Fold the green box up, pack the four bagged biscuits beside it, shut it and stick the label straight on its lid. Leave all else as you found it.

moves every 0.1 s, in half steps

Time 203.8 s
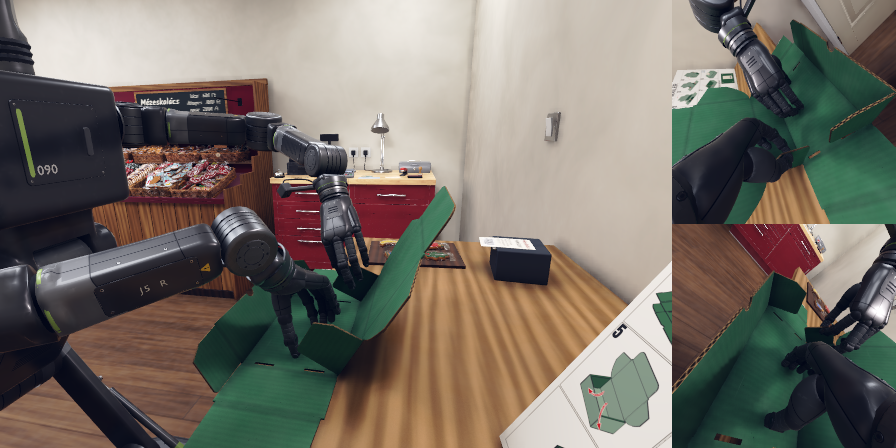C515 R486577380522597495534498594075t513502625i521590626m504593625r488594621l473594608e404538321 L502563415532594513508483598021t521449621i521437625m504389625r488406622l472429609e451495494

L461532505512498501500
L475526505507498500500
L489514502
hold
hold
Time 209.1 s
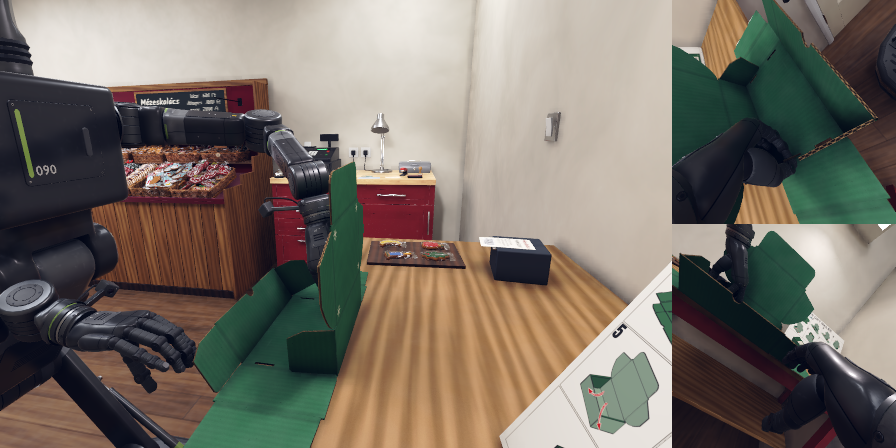C515 R436581363561579489577438485084t515497625i521597625m504596625r488597621l473596606e322560327 L496573415531589533500466594025t522458623i521446621m504391625r488406622l472429609e452495487

R516526491499502497500
R530544479498504496500
R545518472501502503500
R554470473501498513500
R555446474505488525500e586480420
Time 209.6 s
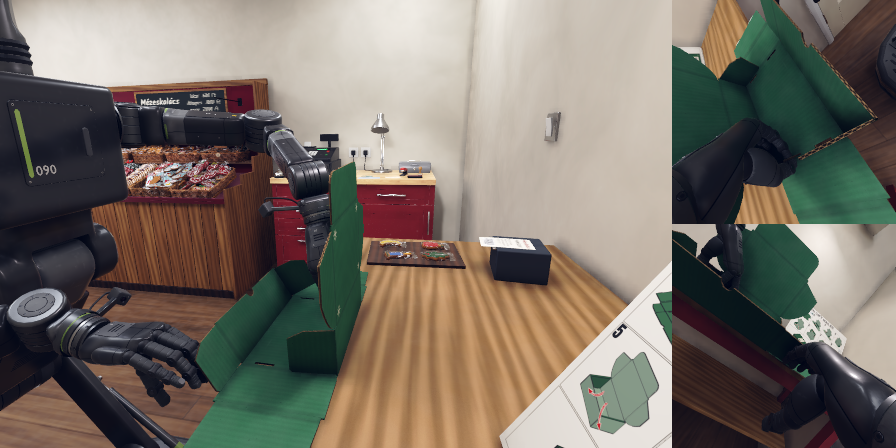C515 R444582357558581489579441484084t515497625i521597625m504596625r488597621l473596606e328561326 L496573415531589533500466594025t522458623i521446621m504391625r488406622l472429609e452496487

R550452478506480535500e601462401
R548460486503474538500
R548464496502470540500m500502500
R549466506501466539500
R551468514500466536500
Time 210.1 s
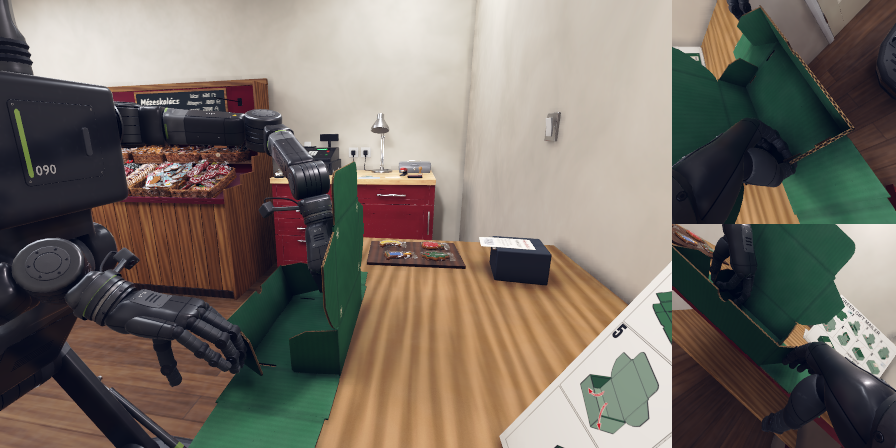C515 R453574355534594500594466502083t515497625i521594626m504596625r488597621l473596606e354550306 L496573415531589533500466594025t522458623i521446621m504392625r488406622l472429609e452495487

R549474528500464533500
R544482539498460528500i500503499
R529494550497456522500
R515504558497454515500i501503499
R494518556497454512500
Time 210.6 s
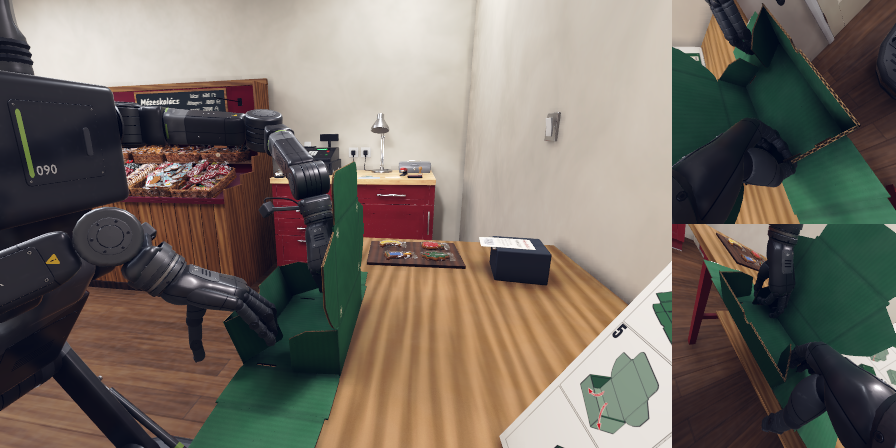C515 R460571366511599504591488539085t515497625i521597625m504597625r488597621l473596606e375543303 L497573415531589533500466594025t522458623i521446621m504391625r488406622l472429609e452495487

R481526543496456509500
R483520525498470506500
Ri501499501
R501502503
hold
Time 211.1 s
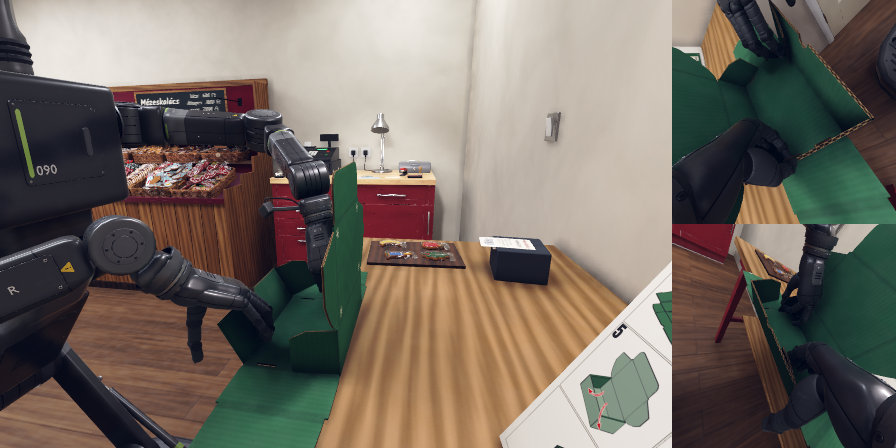C515 R457574371507600505584491554085t515497625i521598625m504597625r488597621l473596606e377541303 L497573415531589533500466594025t522458623i521446621m504391625r488406622l472429609e452495487

Ri500499500
Ri500498500
R506494499501500498500t500496500i500502500m500504500r500504500l499504498
R523454491507506490500t500491499i500505500m500509500r500507500l499507496
R537414481512512479500t500491498i500507499m500509500r500507500l499507496
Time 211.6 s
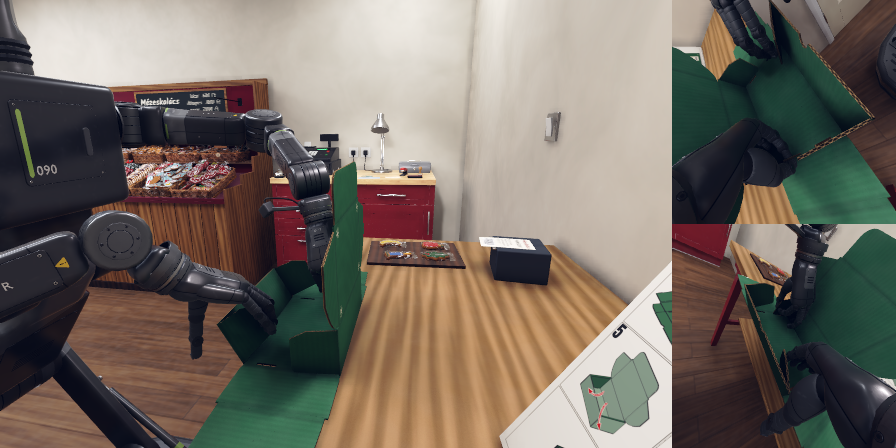C515 R458572370510599506584488553093t515493624i521600625m504601625r488601622l472598606e377541303 L497573415531589533500466594025t522458623i521446621m504391625r488406622l472429609e452495487

R522410464512518474500i500507498r500506500l500507496
R487436448512524474500i500504499
R440472427509530479500i500501500
R412496415509534482500
R413520425510538485500l499502499
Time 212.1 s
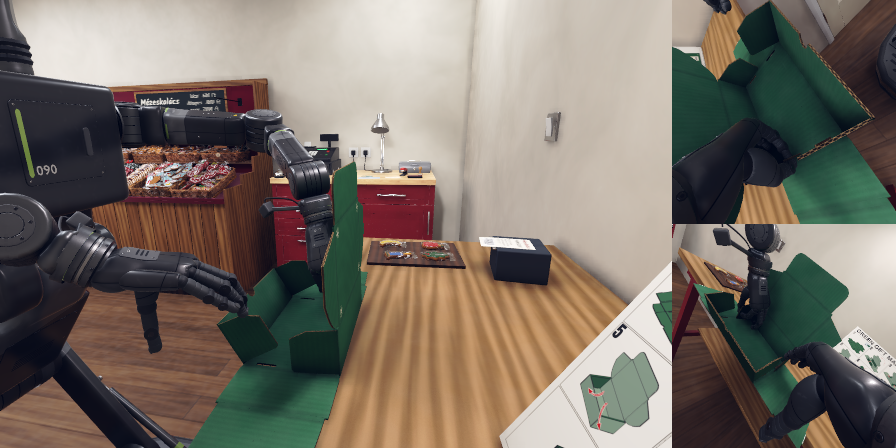C515 R450558354533594511589465529096t515487623i522606624m504606625r487607622l473603603e357535293 L496573415531589533500465594025t522458623i521446621m504391625r488406622l472429609e452495487

R429540444511540488500
R451564462514544490500
R466580472516546491500
R466588475517548492500
R467586473516546491500
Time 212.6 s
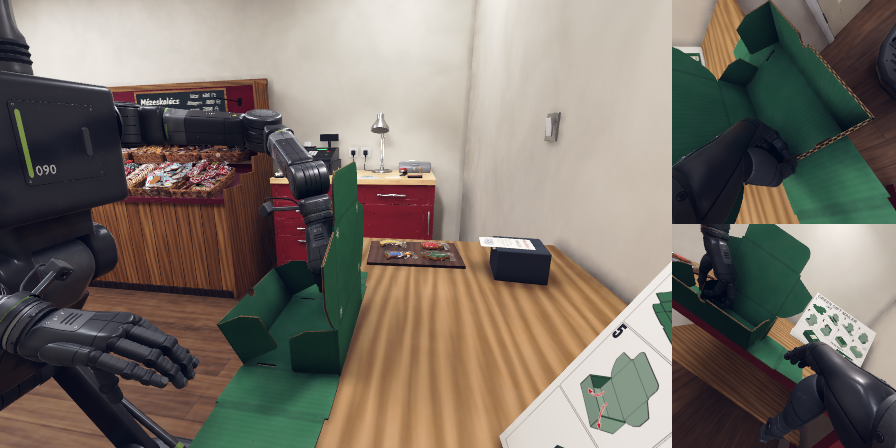C515 R438574345545589509589456490096t515487623i521606624m504606625r488607622l472604602e329543303 L496573415531589533500466594025t522458623i521446621m504391625r488406622l472429609e452495487

R480590480511540491500
R501594488507532490500e449570627
R517592497503524488500e475564628
R521586502501520488500e488554627
R512558503500512493500
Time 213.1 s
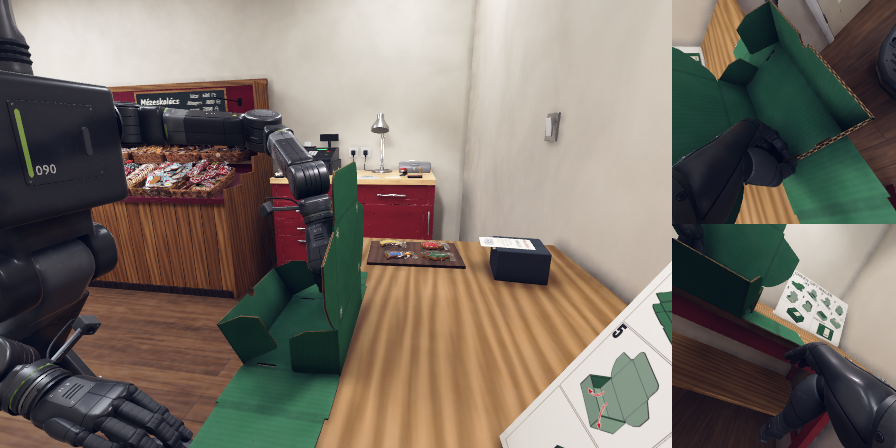C515 R439596342555584501579449467096t515487623i521606624m504606625r488607622l472604602e317560333 L496573415531589533500466594025t522458623i521446621m504391625r488406622l472429609e452495487

R508524503
hold
hold
hold
R528502497
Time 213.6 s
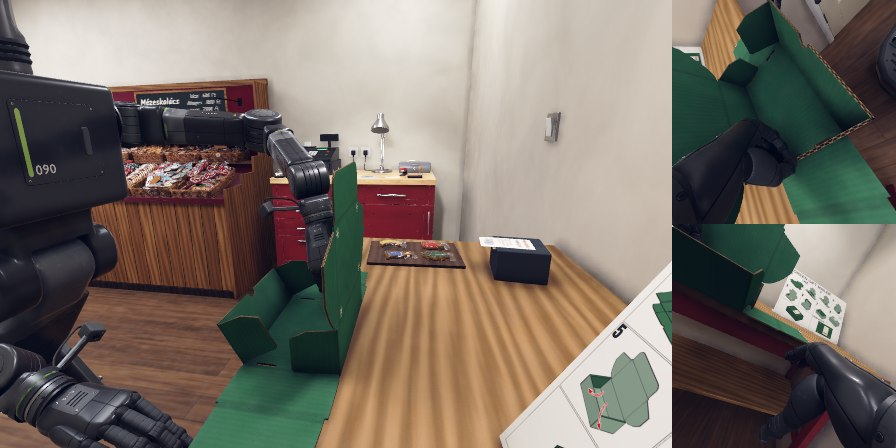C515 R439597342555583501579448467096t515487623i521606624m504606625r488607622l472604602e317561338 L496573415531589533500466594025t522458623i521446621m504391625r488406622l472429609e452495487

R553504492
R565502488500502500500
R557492490
R531470497
R510446499
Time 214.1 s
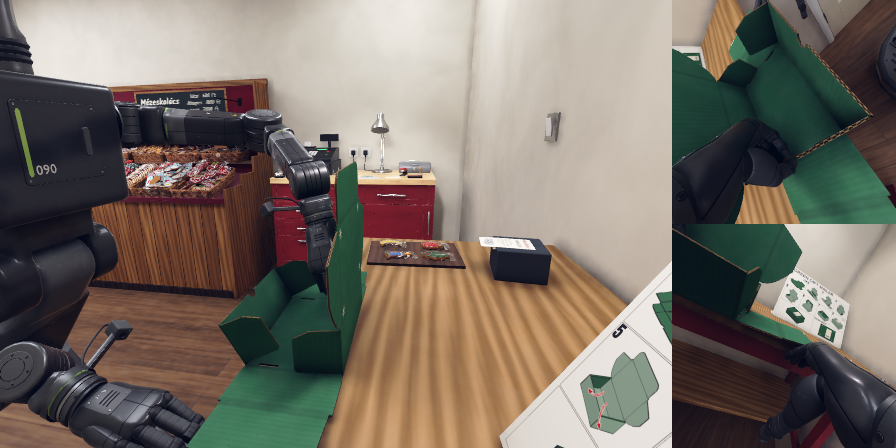C515 R451594340555583500578448466096t515487623i521606624m504606625r488607622l472604602e328565335 L497573416531589533500466594025t522458623i521446621m503391625r488406622l472429609e452495487

R498428499502494501500
R502416501503490499500e508470423
R506414509501486498500
R510416521501484498500
R513422535497486498500
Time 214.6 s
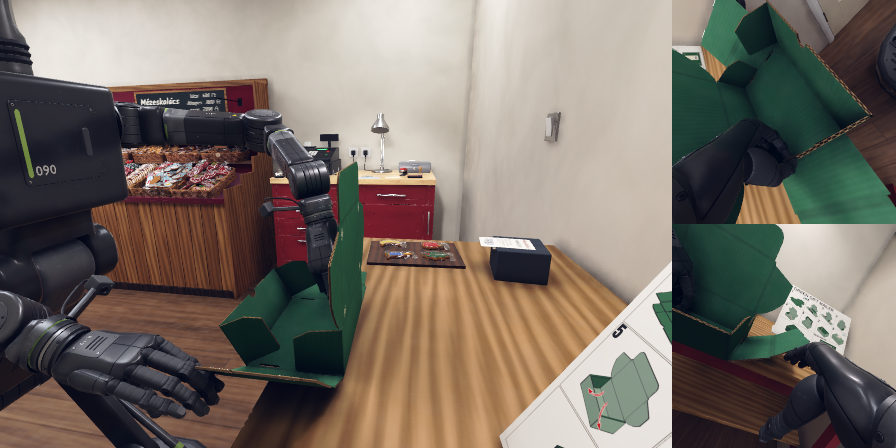C515 R451574343556583507581448473096t515487623i521604625m504606625r488607622l472604602e331558320 L497573415531589533500465594025t523458623i521446621m503391625r488406622l472429609e452495487

R516428549494490498500i500502499
R517440564487498498500
R519450573481504500500i500503499e558540553
R521466581476514501500e566552589
R522476579472518503500i501506498
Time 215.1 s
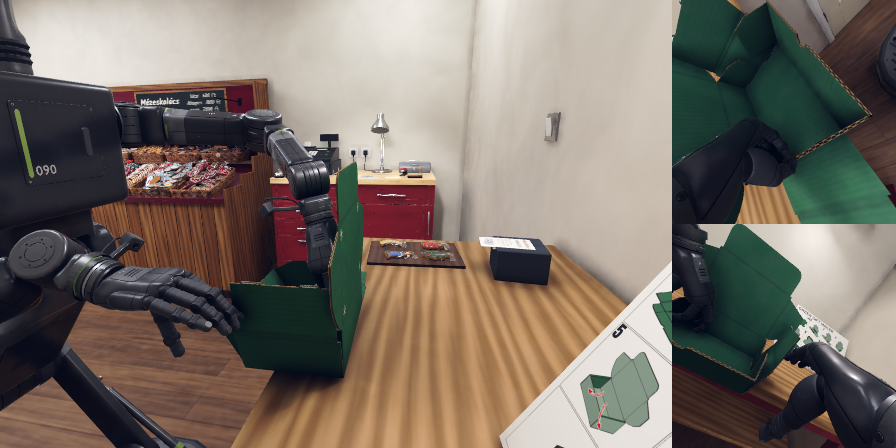C515 R454562358556582493580444478096t515487623i520605624m504606625r488607622l472604602e343565327 L497573415531589533500465594025t523458623i521446621m503391625r488406622l472429609e452495487

R516486556480514501500
R510494525i501503499
hold
hold
R517506504498512496500t500508502i501497501m500497500r500497500l500498501 L504530512
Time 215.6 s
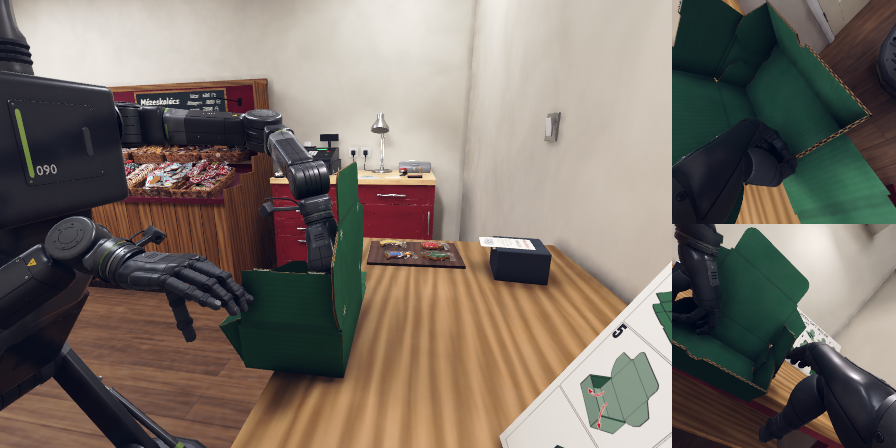C515 R455560363556582485578442478096t515487623i521608623m504606625r488607622l472604602e348569338 L497573415531589533500465594025t522458623i521446621m503391625r488406622l472429609e452495487

R531508508494524491500t500511502i501491502m500492500r500492500l500494503 L504534512
R539510514493530488500i500488502m500489500r500489500l500492504e531514561
R541510515493528488500t500506500i501493501m500495500r500495500e543506536 L504536512
R541506510496518492500i501496500m500496500r500496500l500501500e552498505
R538500504t500507501i501497501m500499500l500499500e549494484
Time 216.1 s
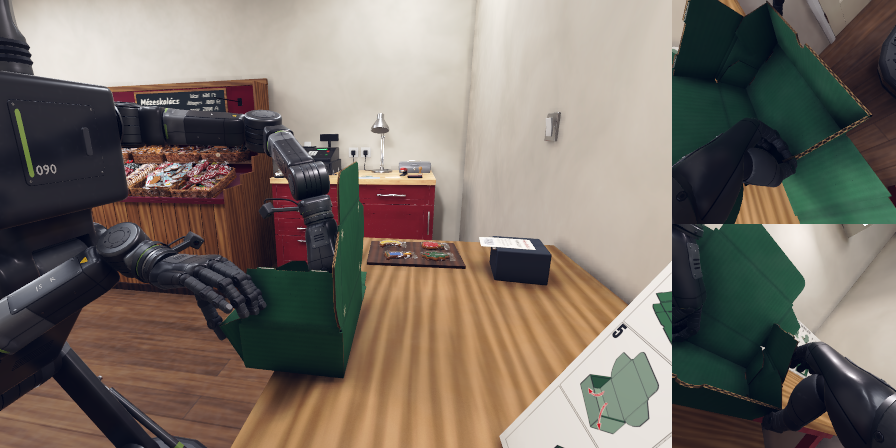C515 R463562365558576470567434466081t515499624i520595626m504596625r488596622l472598606e356571348 L497574415531589532500466594024t522459623i521446621m503392625r488406622l472429609e452496487

R537494498501496503500t500516501i500492501m500495500e543490475
R537492498503490507500t500499500i501499500m500499500e536490478
R538492497503488509500t500497499i501504499r500498500l500499501
R538490497503484509500t500499500i501503500r500496500l500497502
R533494500503476509500t501505500m500499500e517492475
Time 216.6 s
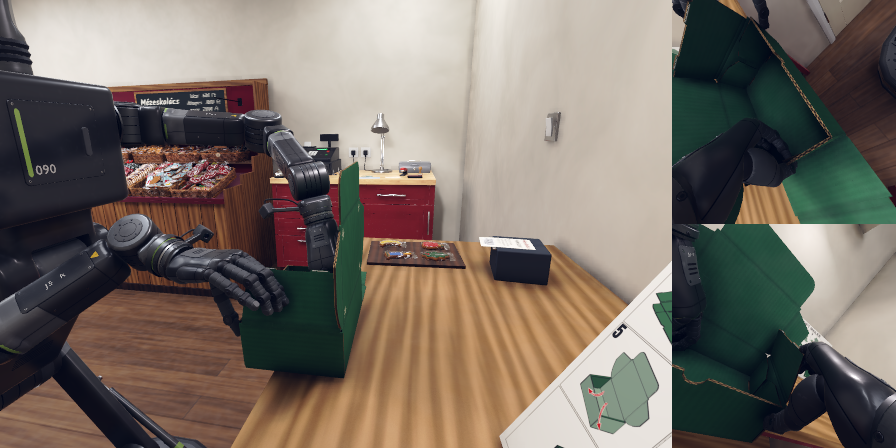C515 R471559364556579477573439470080t514500624i520595626m504595625r488593622l472594607e365569343 L497574415531589532500466594024t523459623i521446621m502393625r488406622l472429609e452496487

R524498507503466509500t501506501r500497500
R517502511502454511500t501505500i502498500
R513504516503448514500t501503500i502499500
R515506517503450524500t501502500r500499500l501499500
R518510517503456535500t501501500i502500500
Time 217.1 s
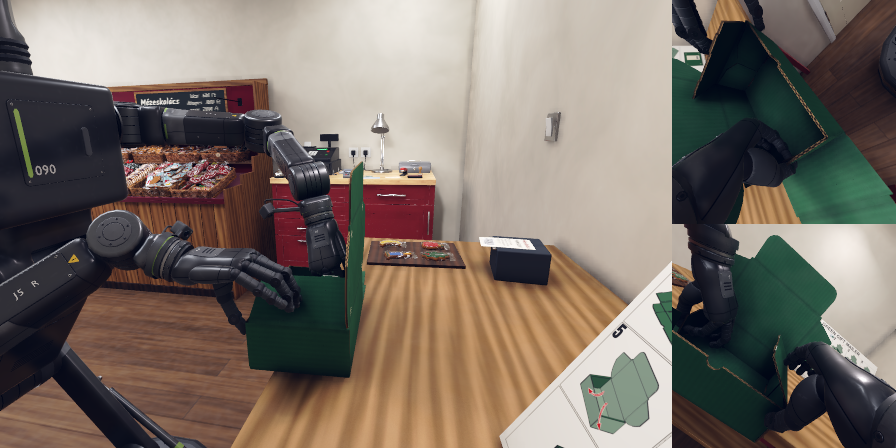C515 R474560367550587498587450498077t514502624i518594626m504593625r488590622l472592608e369563327 L497574415531589533499466594024t523459623i521447621m502393625r488406622l472429609e452496487

R521516516500464543500i502501500
R522520514498470547500t501501500m500501500
R515520510496472543500t501501500i502500500
R508520503496468536500
R489518495497460522500
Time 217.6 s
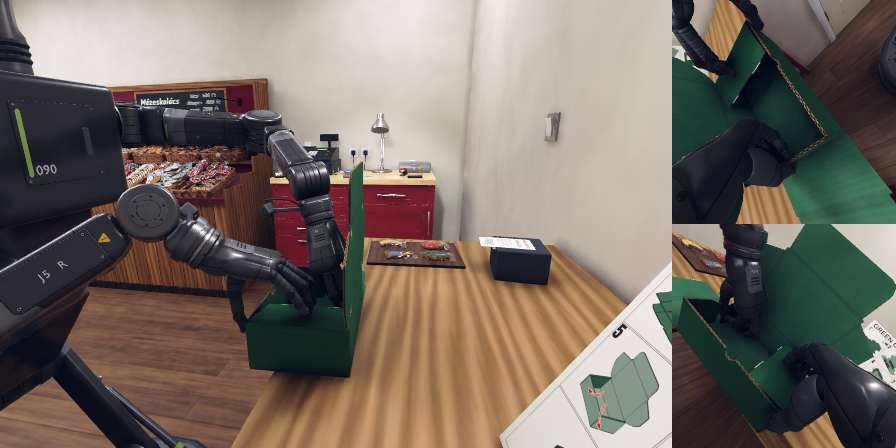C515 R475563369521598504595478523080t515500624i521595625m504596625r487592621l473592608e384552319 L497574415531589533499466594024t522459623i521447621m502393625r488406622l472429609e452496487

R477516487499450512500t500501500 L501534513
R486518481501446506500
R509516479503452502500t500499500i500499500r500501501l500503499
R537516488503480502500t500498500
R550516497502508501500r500502501
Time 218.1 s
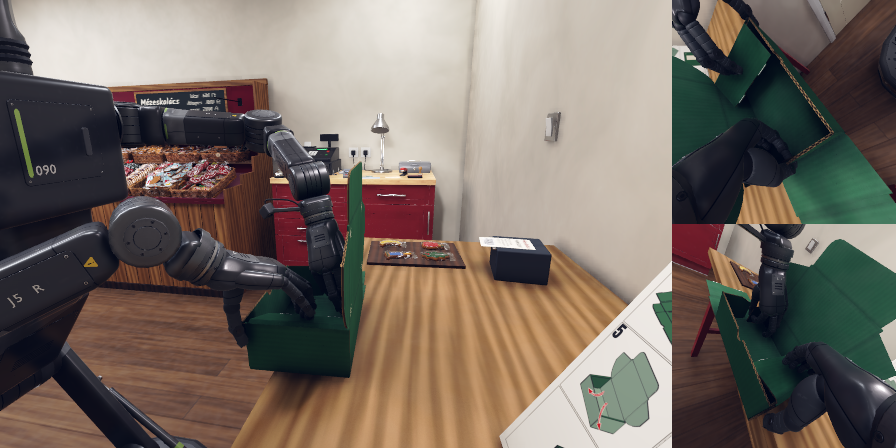C515 R476565367519598511583478551080t515500624i521594625m505595625r488596622l473594607e383545310 L497574415531589533499466594024t522459623i521447621m502393625r488406622l472429609e452496487

R540512500m499499500l500502499
R520508499501508503500
Rt501502501
R504506498t501503501r499498500
R504502501500500500500r498498500 L504502501500500500500
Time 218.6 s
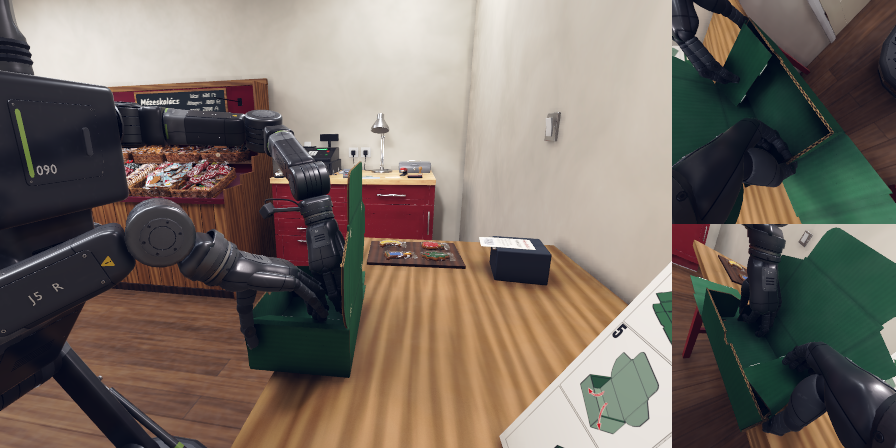C515 R479565367519598510585478547083t514497624i521594625m504595625r488597622l473596606e386545312 L497574415531589532499466594024t522459623i521447621m502393625r488406622l472429609e452496487

Rt501504501m499499500r498497500
Rt502504501 Lt504483493m502496499
Lt505484493
Rt502505501 Lt505484493
R498502499r499497501 L498510503504498501500t506484492m501499499
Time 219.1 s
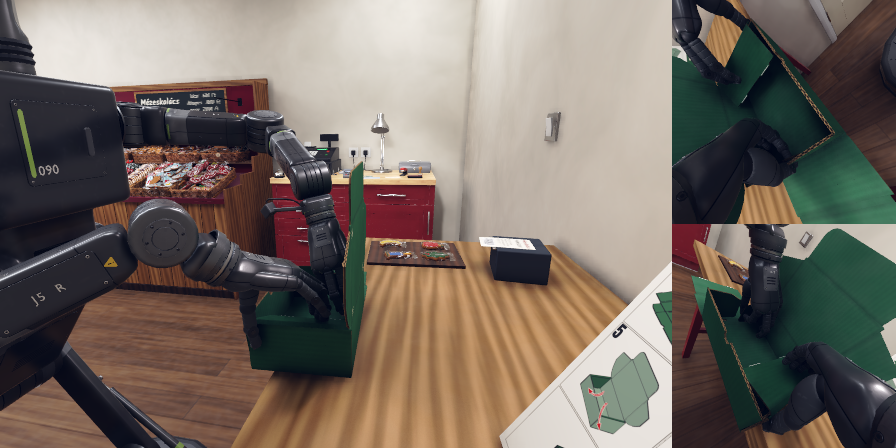C515 R480565367519598510585478548082t514498624i521594625m504595625r488597621l473596606e386545312 L498573415531589532499467594026t524459623i521446621m504388624r488406622l472429609e452496487

R497502498501504503500t503505501 L496524509511496502500t506484493
R497504498501506503500r499496501 L493536514516494505500m501499500
Rt503505500m500499501 L493538517
Rr499494500 Lt504484493m500502503
Lm501505504
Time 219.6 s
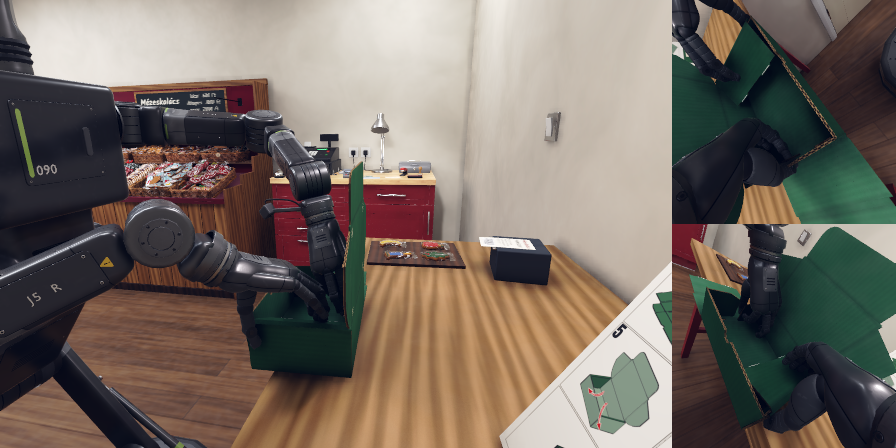C515 R479565366519598510586478547079t514500624i521594625m504595626r487598622l473596606e386546312 L498574415531589534498465594026t524459623i521447621m503389623r488406622l472429609e452496486

Rm500498500r499493500 L493536517514498504500
Rt504502500 Lt505484493m502505504
Rr499493501 Lm503505504
Lt506484493m504505504
Rt504502501r499493501
